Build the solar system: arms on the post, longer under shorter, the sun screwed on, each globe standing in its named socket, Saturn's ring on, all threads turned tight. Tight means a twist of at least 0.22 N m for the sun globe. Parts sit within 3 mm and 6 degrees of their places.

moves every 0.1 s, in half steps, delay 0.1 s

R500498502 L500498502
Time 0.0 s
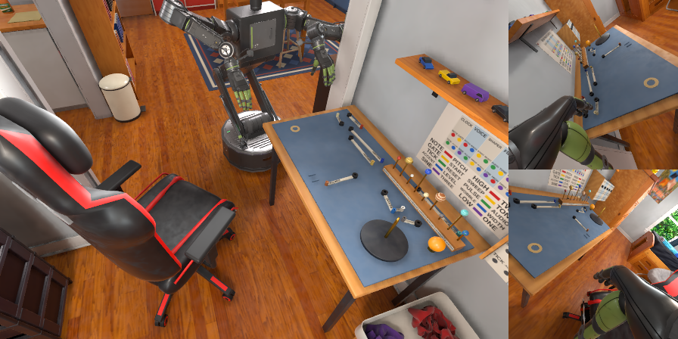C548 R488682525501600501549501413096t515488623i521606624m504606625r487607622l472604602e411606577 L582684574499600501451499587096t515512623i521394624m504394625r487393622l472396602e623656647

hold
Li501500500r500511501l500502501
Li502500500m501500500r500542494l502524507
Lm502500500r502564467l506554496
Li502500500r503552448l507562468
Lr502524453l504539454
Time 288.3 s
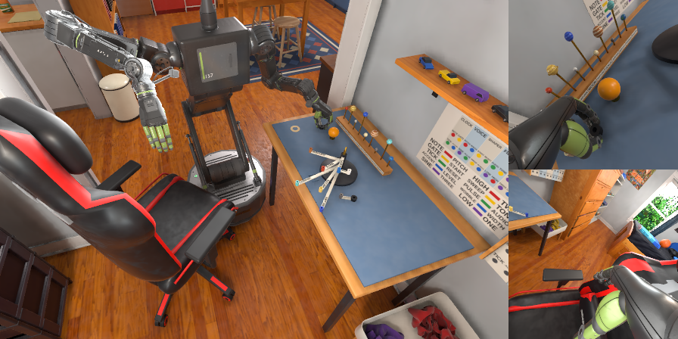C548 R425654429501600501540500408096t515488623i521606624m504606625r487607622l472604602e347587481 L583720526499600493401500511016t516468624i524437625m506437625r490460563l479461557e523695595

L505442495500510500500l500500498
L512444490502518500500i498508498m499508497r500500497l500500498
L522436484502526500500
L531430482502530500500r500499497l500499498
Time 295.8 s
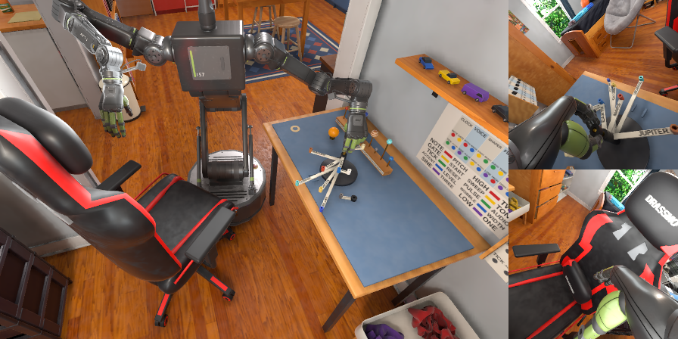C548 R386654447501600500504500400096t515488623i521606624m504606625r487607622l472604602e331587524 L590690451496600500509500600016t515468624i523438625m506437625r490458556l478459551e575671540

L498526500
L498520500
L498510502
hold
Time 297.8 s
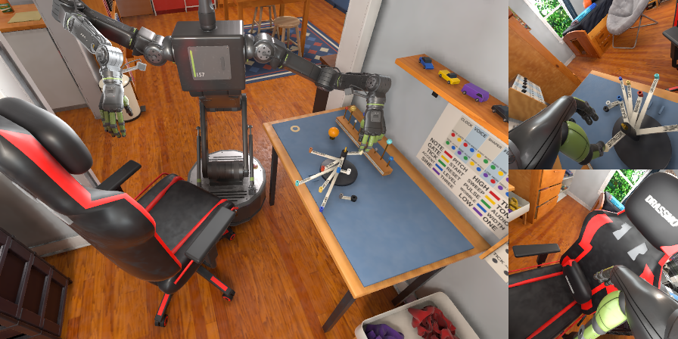C548 R386654447501600500504500400096t515488623i521606624m504606625r487607622l472604602e331587524 L604682445495600500509500600038t515480624i524427625m506426625r490459565l478460558e581660531

L499540422500502500500r500501501
L492550418498502502500
L483558420498502502500l501501501
L480566426500502500500
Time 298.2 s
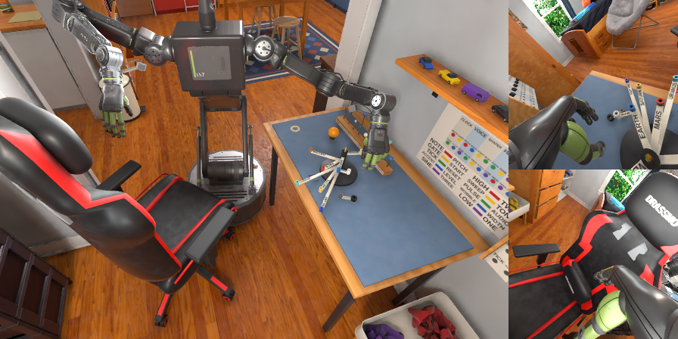C548 R386654446500600500504500400096t515488623i521606624m504606625r487607622l472604602e331587524 L602693428493600501511500599038t515480624i524427625m506426625r490460566l479460559e578661516

L478570434500502500500
L481574447
L486574462498502500500
L490568481
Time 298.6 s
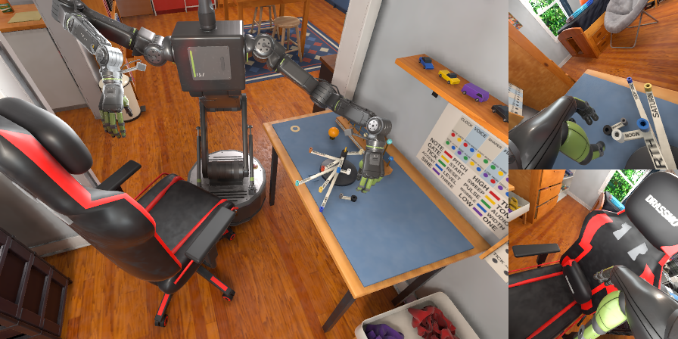C548 R386654446501600500504500400096t515488623i521606624m504606625r487607622l472604602e331587524 L599709416493600501512500599038t515480624i524427625m506426625r490460566l479461560e571664503

L493554494
L498528502
hold
L500498502
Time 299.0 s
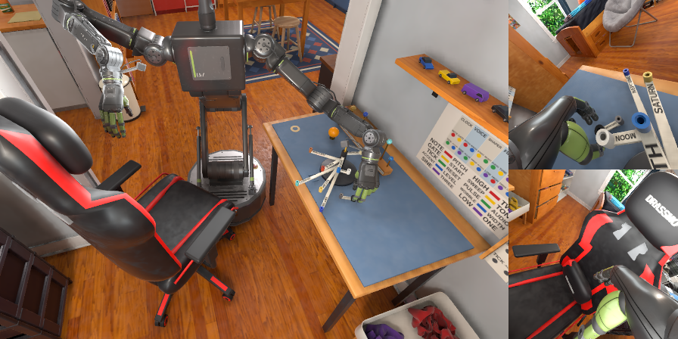C548 R386654446501600500504500400096t515488623i521606624m504606625r487607622l472604602e331587524 L598716415493600501512500599038t515480624i524427625m506426625r490460566l479461560e569666502

hold
L498500500
L497506497500506500500t500496500i500502500m500502500l500500499
L493514494500512500500i500503500m500504500l500499500
L493518496500510500500t500496500i500502500m500502500
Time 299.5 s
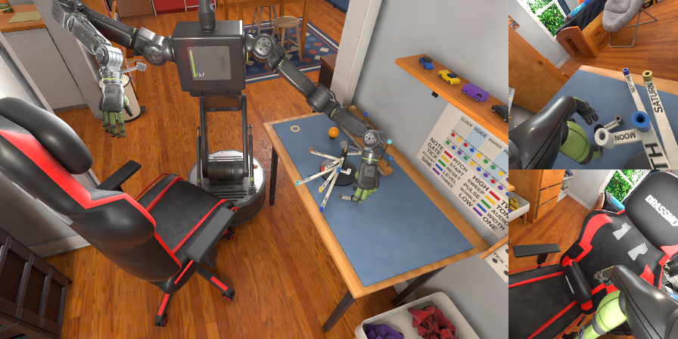C548 R386654446501600500504500400096t515488623i521606624m504606625r487607622l472604602e331587524 L598718415493600501515500599036t515478624i524428625m506427625r490460566l479461559e568666500

L494520499500506500500t500499500i500502500m500502500
Lt500496499i500503499m500502499
L500502502t500502500i500499500m501500500l500501500
L500498502t500495500i500502500m500503500r500500499l500500499
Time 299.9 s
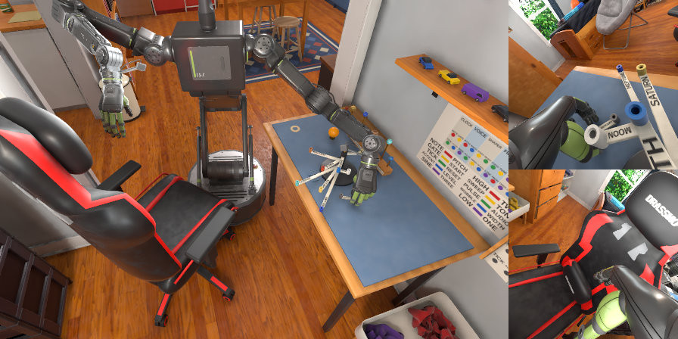C548 R386654446501600500504500400096t515488623i521606624m504606625r487607622l472604602e331587524 L597721414493600501519500598029t515474624i524431625m506430625r490460566l479460560e567666498

Lt500499501i500503501m500503501r500500501l500501500
Lt500497500m500504500
Lt500497500i500505500m500505500r500500501
Li500506500m500505500
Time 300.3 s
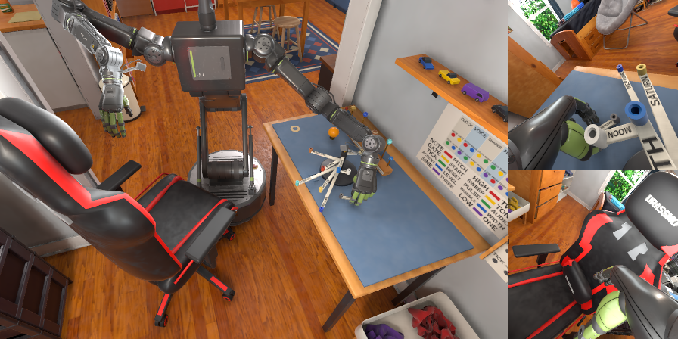C548 R386654446501600500504500400096t515488623i521606624m504606625r487607622l472604602e331587524 L597721414493600501519500598024t515473624i524434626m506433625r490460566l479461560e567666498

Lt500497500i500506500m500505500
Lt500502500i500505500m500505500
Li500506500m500500499
Li500506499
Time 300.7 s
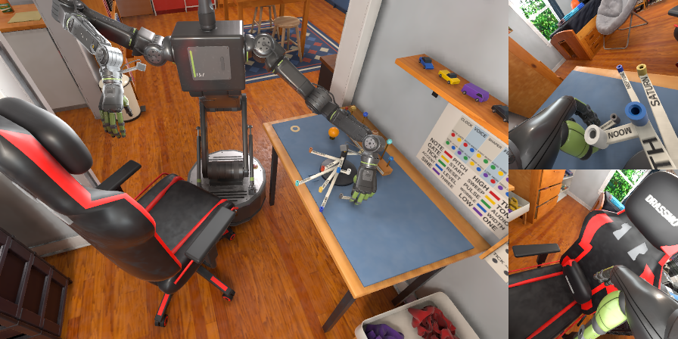C548 R386654446501600500504500400096t515488623i521606624m504606625r487607622l472604602e331587524 L597721414493600501519500598019t515472624i524440626m506437626r490460566l479461560e567666498

Li500506499
Lt500496500i499502499m500503500r500500499
Lt500491498i499502499m500506499r500500497l501499498
Li499502499
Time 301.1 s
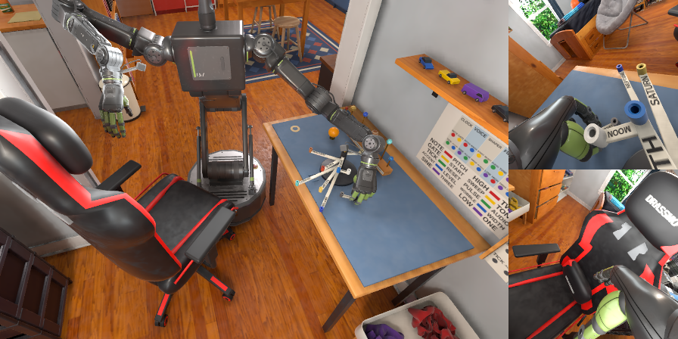C548 R386654446501600500504500400096t515488623i521606624m504606625r487607622l472604602e331587524 L597722414493600501519500598017t515473624i524444625m506437625r490460566l479461560e567666498

L500482502t501491497i499504498r500500497l501500497
L500454502t501490498i499505498m499506498r500500497l501500497
L500426502r500500497
L499408504500502500500t501490498r500500497l500500498
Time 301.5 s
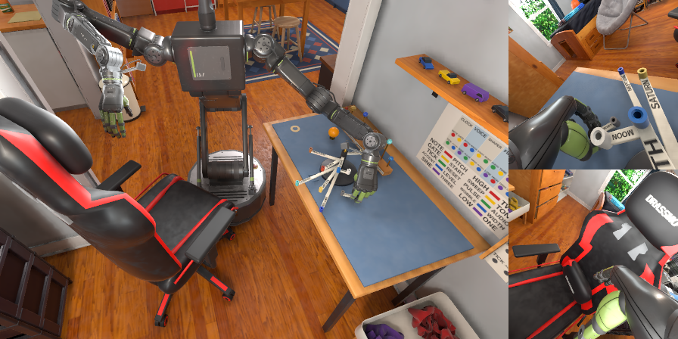C548 R386654446501600500504500400096t515488623i521606624m504606625r487607622l472604602e331587524 L597715415493600501519500598015t515471624i523445625m506438625r490460562l479461556e569664500

L499398506500504500500m500506498r500500497l500500498
L496394509500504500500t500489497i499505498m500507497l500500498
L495394515500506500500r500499497l500499498
L495394523500508500500t500487496i499506498l500499498
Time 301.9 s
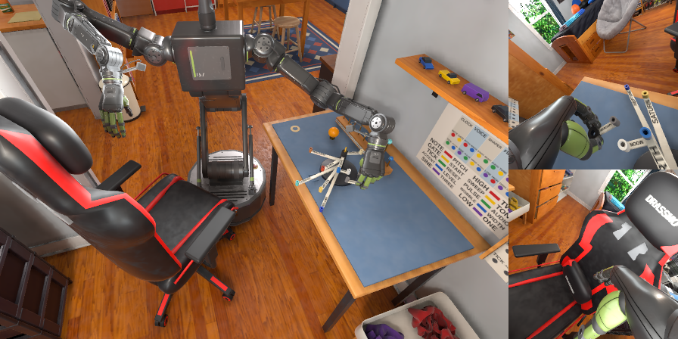C548 R386654446501600500504500400096t515488623i521606624m504606625r487607622l472604602e331587524 L597693416494600501522500598015t515471624i523445625m506439625r491460559l479461553e573658502

L493398533500512500500t501485496i499507498m500508497
L490402543500514500500t501484496r499499499l500499499
L488416555500518500500l500499499
L485436568500522498500m499509496r499499499
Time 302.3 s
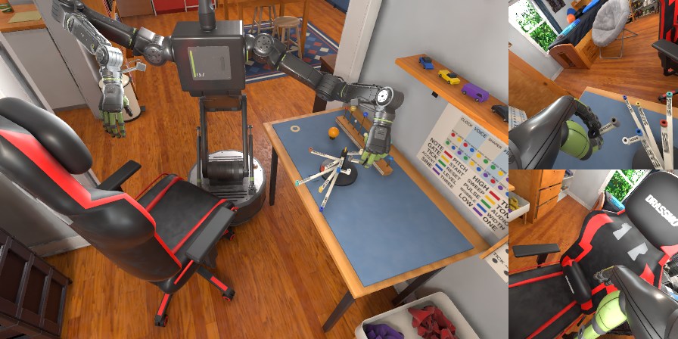C548 R386654446501600500504500400096t515488623i521606624m504606625r487607622l472604602e331587524 L596672424495600502531500595014t515470624i524445625m506438625r490459557l479459552e578652507

L483464576500524498500
L482494580500526500500
L484522572500524500500t500485495r500498499
L486548562500522500500
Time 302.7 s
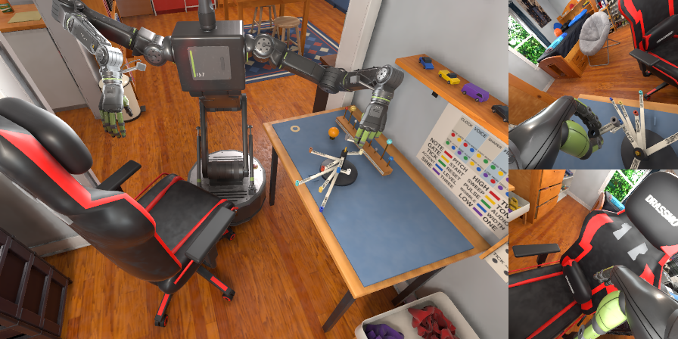C548 R386654447501600500504500400096t515488623i521606624m504606625r487607622l472604602e331587524 L593666440497600502548500588014t515470624i524445625m506438625r490458556l478459551e582653520

L488562542500518500500
L493564521500510500500
L499546506500504500500t500488496i499505498m500508496
L500522502502502500500t500490497i499503498m500507497
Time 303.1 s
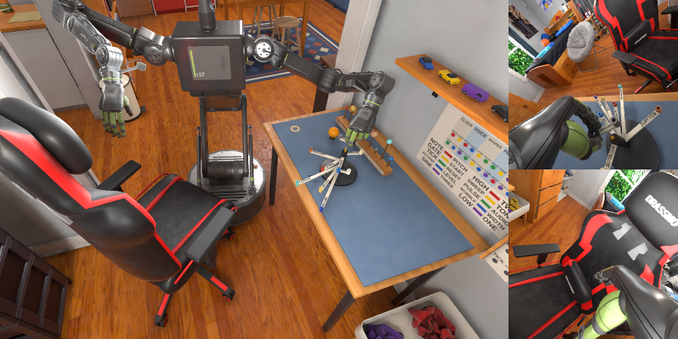C548 R386654447501600500504500400096t515488623i521606624m504606625r487607622l472604602e331587524 L591679448497600501557500582014t515470624i524446625m505438625r490457556l478459551e580661527

hold
Li499503499
hold
L498498502
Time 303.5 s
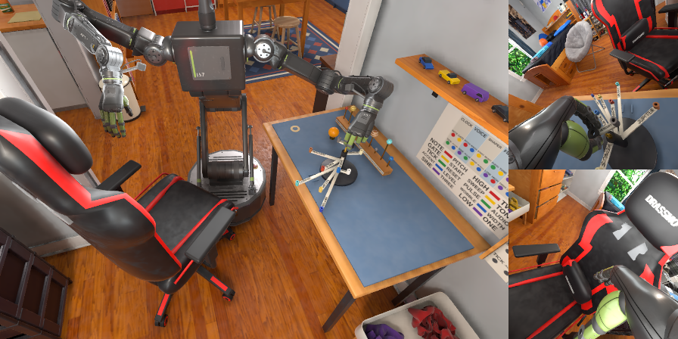C548 R386654447501600500504500400096t515488623i521606624m504606625r487607622l472604602e331587524 L591681448497600502557500582014t515471624i523445625m506439625r490457556l478459551e580661526

L495502503500500502500
L494504507499500504500
L494504507499500506500
L494504507501500506500
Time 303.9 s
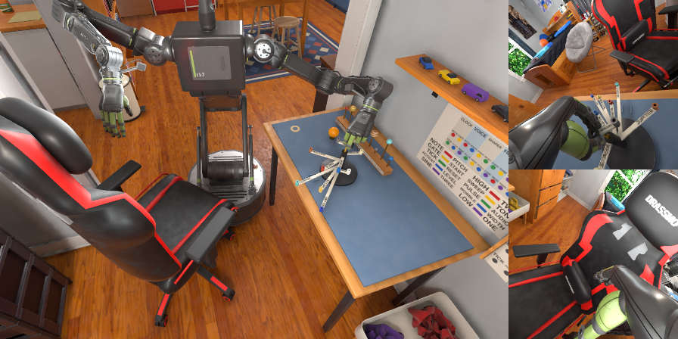C548 R386654447501600500504500400096t515488623i521606624m504606625r487607622l472604602e331587524 L590682449495600502557501582014t515471624i523445625m506439625r490457556l478459551e580662527

L494504507501500504500
L494504507501500504500
L494504507499500504500
L495506505499500504500
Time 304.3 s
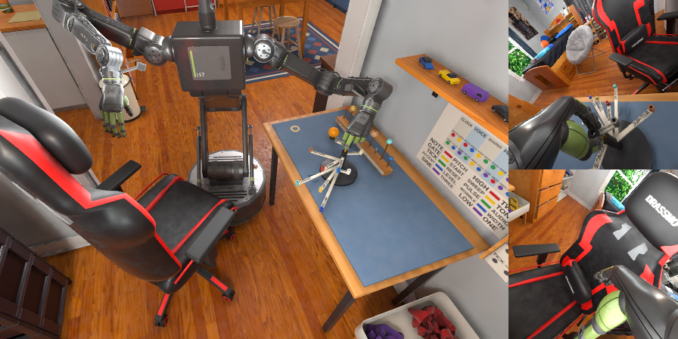C548 R386654447501600500504500400096t515488623i521606624m504606625r487607622l472604602e331587524 L589683451491600502557503582014t515471624i523445625m506439625r490457556l478459551e579664528

L495506503
L497508503
L498508502
L498506500
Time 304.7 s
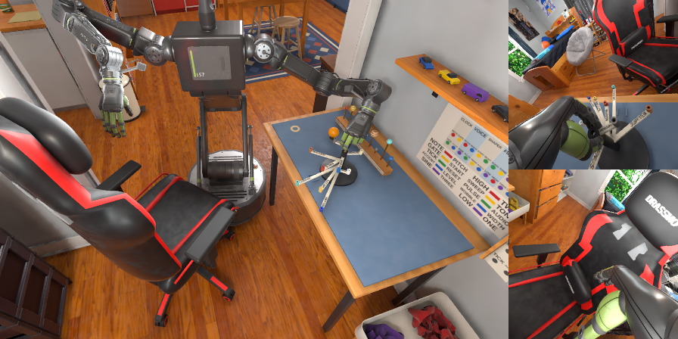C548 R386654447501600500504500400096t515488623i521606624m504606625r487607622l472604602e331587524 L589685451490599502557504582014t515471624i523445625m506439625r490457556l478459551e578665529

hold
hold
hold
L500504500
L500512500
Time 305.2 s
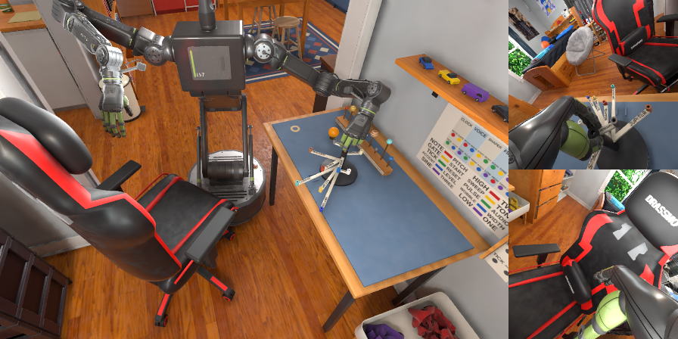C548 R386654447501600500504500400096t515488623i521606624m504606625r487607622l472604602e331587524 L589686451490599502557504582014t515471624i523445625m506439625r490457556l478459551e578665529

L498516502
L498514502
L500514500
L500512500
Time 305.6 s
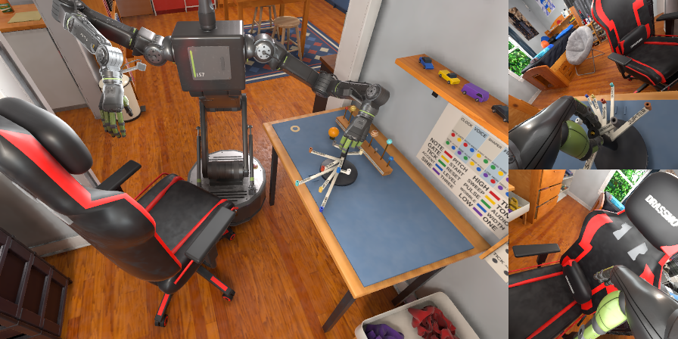C548 R386654447501600500504500400096t515488623i521606624m504606625r487607622l472604602e331587524 L589689451490599502557504582014t515471624i523445625m506439625r490457556l478459551e577667530

L498508500
Lt499490498
Lt499489497m500508497
Lt499487496m500509496
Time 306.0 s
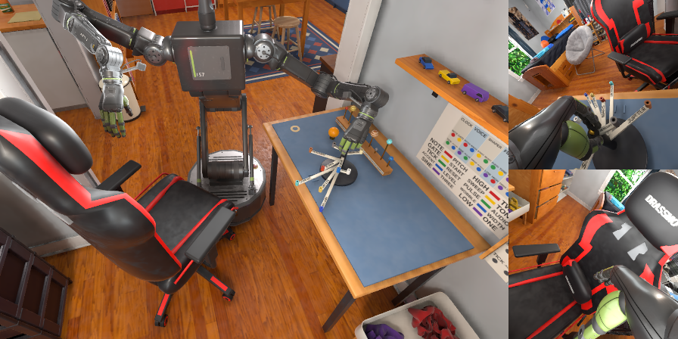C548 R386654447501600500504500400096t515488623i521606624m504606625r487607622l472604602e331587524 L589691451490599502557504582014t515471624i523445625m506439625r490457556l478459551e577667530

Lt500485496i499505498
Lt500488497i499504499m500507497
L498498500t500496499i500501499m500503499
L498496500t500501500i500499500m500499500
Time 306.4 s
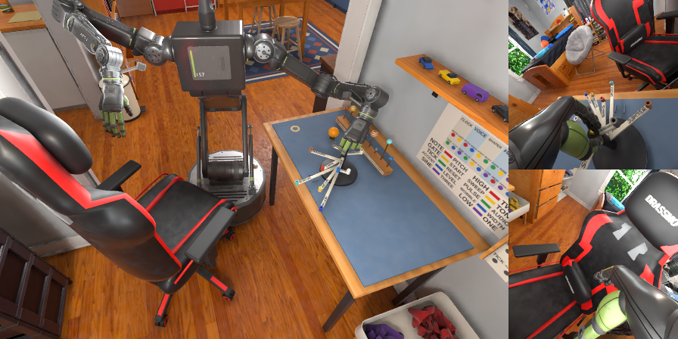C548 R386654447501600500504500400096t515488623i521606624m504606625r487607622l472604602e331587524 L589691451490599502557504582014t514471624i523446625m506438625r490457556l478459551e577667530

Lt500503500i500496500m500497500
L500492500t500505500i500495500m500495500
L502474498t500509500i500485500m500491500r500502504l500500503
L508456494t501505500m500493500l500501503
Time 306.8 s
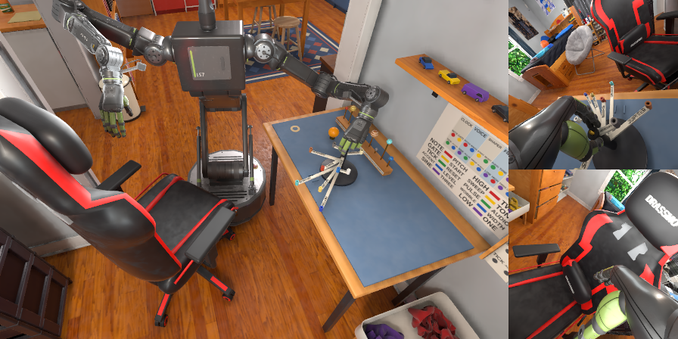C548 R386654447501600500504500400096t515488623i521606624m504606625r487607622l472604602e331587524 L589690451490599502557504582022t514475624i523441625m506434625r490457556l478459551e578666529

L522450484t501501500m500496500r500502507l501502506
L536454477t501503500i500492500m500495500r500500504l500501503
L535464479500496500500t500514500i500484500m500485500r500500504l500500503
L527478490500492500500r500500502l500500502
